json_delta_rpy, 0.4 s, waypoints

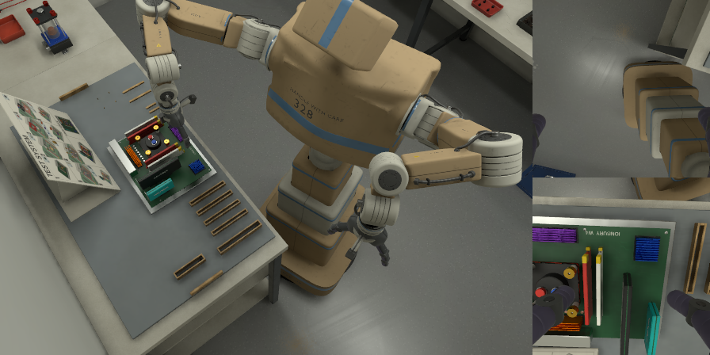R 287 -409 200, 0 0 -100, 34 94 0, 79, tips 0 -48 146, 0 48 146. L 369 255 360, 0 0 -100, 0 -100 0, 126, tips 0 75 146, 0 -74 147. Base. Camera 786 264 1388, -39 -26 -88, -55 84 0

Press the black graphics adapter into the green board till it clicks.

{"done": true}
